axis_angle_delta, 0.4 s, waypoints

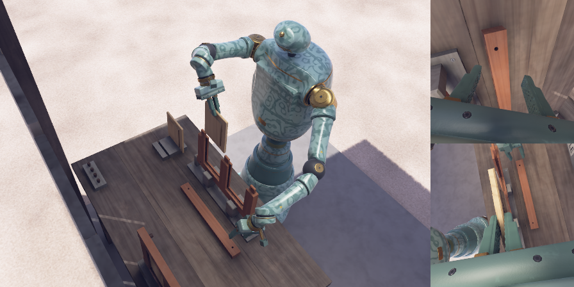R 503 76 1331, -1 52 -85, 100 0 -1, 9. L 603 424 939, 32 -27 -91, 87 -30 39, 63. Base. Camera 1158 961 2388, -40 -53 -75, -83 56 4

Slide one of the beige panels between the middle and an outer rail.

right position: -0.4 0.0 -14.9; rotation: -0.53 -0.47 0.70 0.7; gripper: 0.0
left position: 0.0 0.0 0.0
base: 0.0 0.0 0.0
